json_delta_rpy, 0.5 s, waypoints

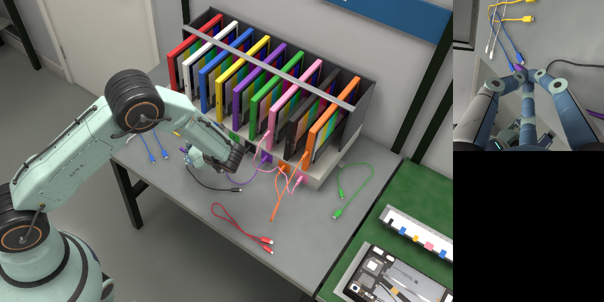R 474 -52 87, 15 72 -67, -17 -65 -74, 0, tips 0 -6 148, 5 2 149, -5 2 149. Base. Camera -137 -678 1205, 48 38 -79, 61 -79 -1

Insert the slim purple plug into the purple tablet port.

{"arm": {"position": {"x": 20.1, "y": -9.7, "z": 25.0}, "rotation": {"roll": 3.6, "pitch": 6.4, "yaw": -20.4}, "grip": 0.35, "thumb": {"thumb_x": 0.0, "thumb_y": 30.4, "thumb_z": -21.9}, "index": {"index_x": -37.3, "index_y": -20.5, "index_z": -35.7}, "middle": {"middle_x": 37.4, "middle_y": -20.7, "middle_z": -35.8}}, "base": {"forward": 0.6, "left": 0.0, "turn_left": 0.0}}
